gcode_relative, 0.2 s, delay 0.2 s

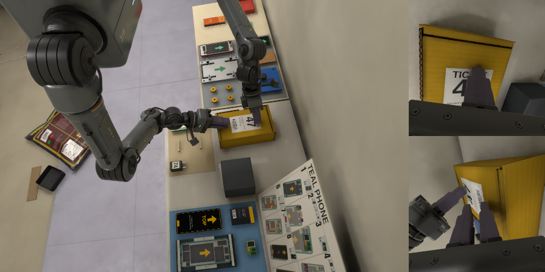R 310 -11 869, 89 18 -43, -42 -9 -90, 14. L 433 13 860, 17 -31 -94, 19 -92 34, 0. Base. Camera 415 -652 1868, -16 50 -85, 99 9 -13

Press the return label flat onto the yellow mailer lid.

T1 G91 G1 X-19.4 Y-24.0 Z24.1 A-1.4 B2.5 C4.0 S14.2
T2 G91 G1 X-19.0 Y-3.2 Z0.3
